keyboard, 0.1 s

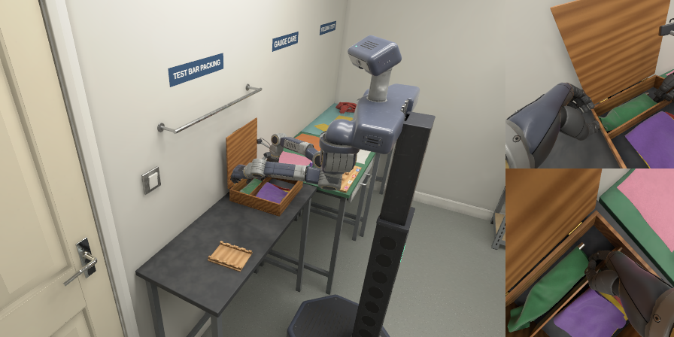R 71 970 1659, -36 72 -60, 10 66 74, 0, tips 33 78 95, 29 110 121, 5 40 64, -10 37 59, -22 38 54. L -32 868 1476, 8 89 44, 80 21 -56, 26, tips 15 -26 124, 21 -68 125, 4 -67 125, -13 -68 121, -28 -70 109. Base. Camera 1831, 1 48 88, 100 -1 0

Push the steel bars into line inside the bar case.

R> d1 f2 w3 i3 q1 l1
